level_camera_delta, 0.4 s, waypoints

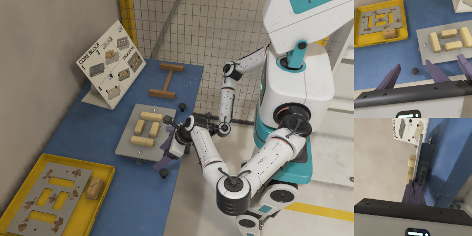R -37 1079 941, -100 -2 -3, -2 100 0, 6. L -64 980 714, -50 86 12, 23 0 97, 87. Base. Camera 1942, 0 73 69, 100 0 0

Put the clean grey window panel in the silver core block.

R514499501499500498518 L502509499514467484469 B500500500
